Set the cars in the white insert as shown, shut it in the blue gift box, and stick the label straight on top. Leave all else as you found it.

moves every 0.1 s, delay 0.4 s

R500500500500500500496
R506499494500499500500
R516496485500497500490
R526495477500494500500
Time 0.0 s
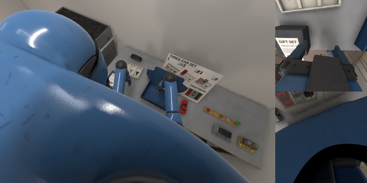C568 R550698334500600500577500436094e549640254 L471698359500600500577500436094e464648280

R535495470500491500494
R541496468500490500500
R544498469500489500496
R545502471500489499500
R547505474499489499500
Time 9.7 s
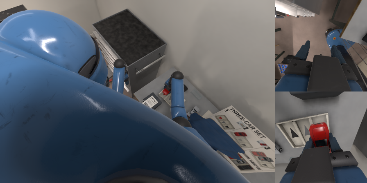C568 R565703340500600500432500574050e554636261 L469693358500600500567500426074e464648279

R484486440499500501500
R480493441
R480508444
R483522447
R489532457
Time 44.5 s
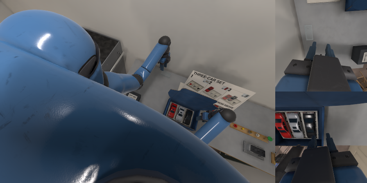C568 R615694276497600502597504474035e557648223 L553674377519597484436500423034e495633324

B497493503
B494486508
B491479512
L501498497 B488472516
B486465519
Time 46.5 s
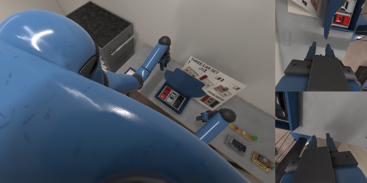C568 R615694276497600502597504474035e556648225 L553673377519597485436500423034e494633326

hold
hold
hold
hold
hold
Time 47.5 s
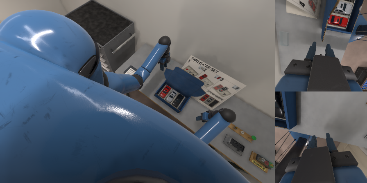C568 R615694276497600502597504474035e557648224 L553673377519597485436500423034e495633324

R518478544508467500500
R518477546509464500500
R516477546509463501500
R513478544508464501500
R510479540508466501500
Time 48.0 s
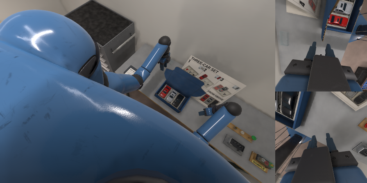C568 R620687288494600507600506507035e564646230 L553673377519597485436500423034e495633324

R503484530507472501500
R498490519505480501500
R497495509502490500500
hold
hold
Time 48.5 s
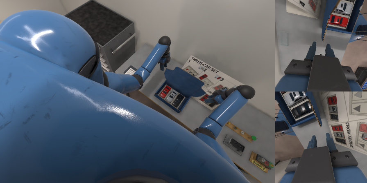C568 R628675311484598515574502568035e580636247 L553674377519597485436500423034e495633324

hold
hold
hold
R492500507500500501496 L509500493500500500497
R483501514500500501494 L517501485
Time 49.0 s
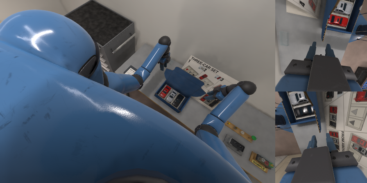C568 R627674315482597515564500577035e583634251 L553673377519597485436500423034e495633324

R480501517 L520501482
R481501515 L518501484500500500496
R488500509 L511500491
L504500497
hold
R500500500501500500472 L500500500500500500472
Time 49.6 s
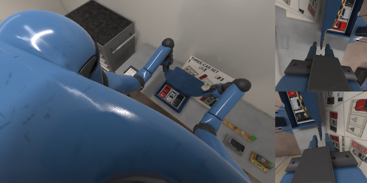C568 R621674320481597515564500577029e581634252 L559674372518597485436500423031e497634322

hold
hold
hold
hold
hold
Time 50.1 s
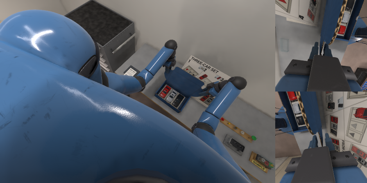C568 R618674323481597516564500577029e579634253 L562674370518597485436500423014e498633321

hold
hold
hold
hold
R498500498500510500500 L498499498500490500500
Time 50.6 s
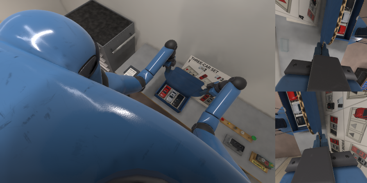C568 R618674323481597516564500577006e579634253 L562674370518597485436500423006e498633321

R496500496500521500500 L496499495500479500500
R494500494500527500500 L496499493500473500500
R492500494500531500500 L496499491500470500500
R491500495501533500500 L497499490501468499500
R491500495501533500500 L498500490501467499500
R490500496502532499500 L498500489501467498500
R490501497503532499500 L498500488501468497500
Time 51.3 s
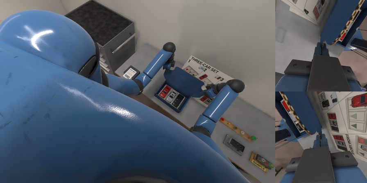C568 R616674321487597521585500553006e576637249 L560674368522597491464500407006e495637317

R488501496505532499500 L499501487502468496500
R488502496506532498500 L499502487503468495500
R487502496508531498500 L498502486503470493500
R487503496509528498500 L498503486504472492500
R488504495510522497500 L498504487505477491500
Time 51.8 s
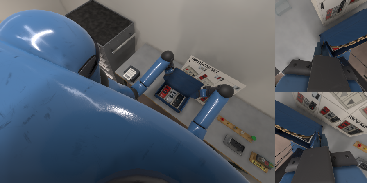C568 R611675319505596529600497494006e566643240 L559674362527596510525503403006e488643306

R489505494511516496500 L496505488506484490500
R490506492512512495500 L494507488507489490500
R490508491512509494500 L493508488508491489500
R490509490513506492500 L492510488510494489500
R490511488514504491500 L491512488512496489500
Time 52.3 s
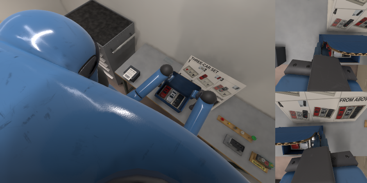C568 R605677316527589537584497446006e555647228 L558676355530589533569503428006e478647293

R490512488514501490500 L490513488512498489500
R491513489513500489500 L490514489513500489500
R493515490513500489500 L490516491513501489500
R493516490513499489500 L491517492513501490500
R494515491512500489500 L492517493512500490500
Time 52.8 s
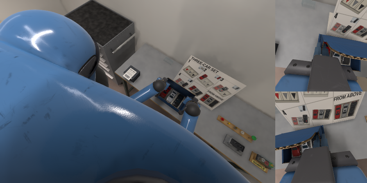C568 R599682311545572553576501435006e545648208 L554681349543572554578500437006e461648281

R495514493511500491500 L493516494511500490500
R497514494510500492500 L494515495510499491500
R497514495509500493500 L495515496509499493500
R497513496509501494500 L495514497509500493500
R498513497509501494500 L496514498509500493500
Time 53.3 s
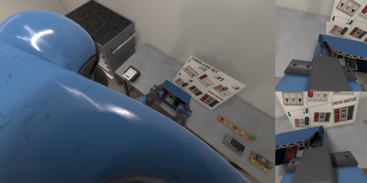C568 R596690307558545568577499436006e541645192 L551689344557546568577500436006e445646276

R498514497509501493500 L496515498509499492500
R498513497509500493500 L497515498508500492500
R498508499505499497500 L498510498505500495500
hold
R500500500499500501500
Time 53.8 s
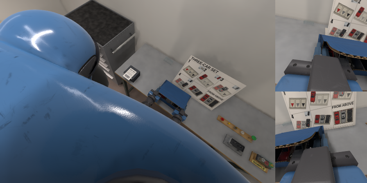C568 R594696305562525574577500436006e543645191 L549695342562526574577501436006e444646277

hold
hold
R502495501495500503500 L500496502496500505500
R503489502490500506500 L500491503492500509500
R503487502489500507500 L500489504490500509500
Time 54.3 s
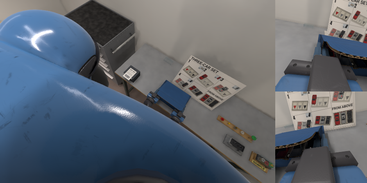C568 R593700304563513576577500436006e544646195 L548699342563514576577500436006e447647279

R503487503491500507500 L501489504491500508500
R504487503492500506500 L502489505492500508500
R504487504492499506500 L502489505492501507500
R505486504491499506500 L503488507492501508500
R506484505490500507500 L504486508491500509500
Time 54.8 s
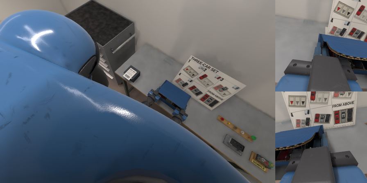C568 R594695305561530573577498437006e543645191 L549695343561530573576502435006e444646277

R505487505492499506522 L504488506492501508522
R503493503497499503500
hold
hold
hold
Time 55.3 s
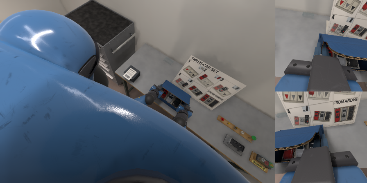C568 R596689307554552566579496439006e541645192 L550688345555552565575504434006e445646275

hold
R497498497 L498497497
R492492491 L492491491
R487486484 L486487485
R484484480 L483484481
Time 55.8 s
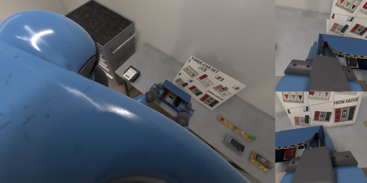C568 R597687307553553566579497439028e541645193 L551688345555554564574504433028e446646275

R487486483 L486486483
R494493492 L493493492
hold
R501501501
hold
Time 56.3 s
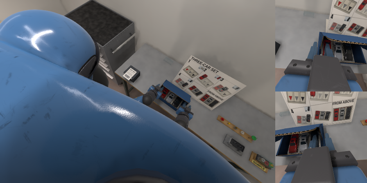C568 R591682300553553566579497439028e540643185 L545682338555554564574504433028e438644274

hold
hold
R499499499 L499499498
hold
R500500500
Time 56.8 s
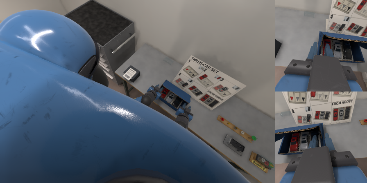C568 R590681299553553566579497439028e540642182 L544681337555554564574504433028e436643273

hold
hold
R494496493495496495503 L490493504499504505495
R488492488490491490507 L480486508497509509490
R483488490488488488500 L482484510497513512500
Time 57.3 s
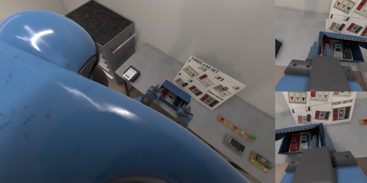C568 R590681299553553566579497439028e540642183 L544681337555554564574504433028e436643274

R481487493486487486500 L489486511497515513500
R480487497484485484509 L498486513496519514491
R479486502482483483500 L508488516496524516500
R477484506481482481503 L517490517495529516496
R476483509481481481500 L525494517494532515500
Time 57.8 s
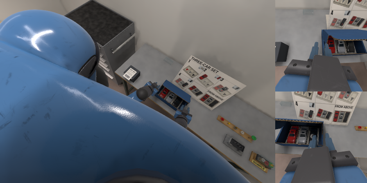C568 R584677295552555565585476453035e542640178 L537675341555564554563511423018e437642267

R477483513480480481503 L532498515494533512500
R479484516480479481500 L539502513494533509500
R482485519481480482500 L545507511494532506493
R487485523482480483500 L549512508494530502500
R493488525484482485500 L550517505494527500500
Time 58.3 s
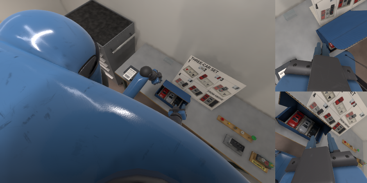C568 R571668297550560562578438497044e552641180 L545670349554582519513514402007e460648279

R500492524488486488500 L549522502495523499500
R503496518492491492500 L547525500496518498500
R502498508 L543527498497514497500
L539527496498511497500
R500499499 L532524495498507498500
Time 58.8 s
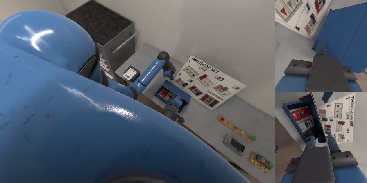C568 R564661309548565559548424544044e551647197 L571677353548586480457503410000e486643306

L523518496499504499500
L511510498
L502504499501500500500
hold
hold
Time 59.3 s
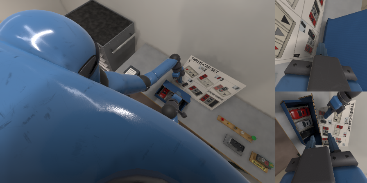C568 R565660312548565559542424550044e550648203 L590689352544582464438499422000e505630320

hold
L501501500
R501501500 L502501501
L501501501
hold
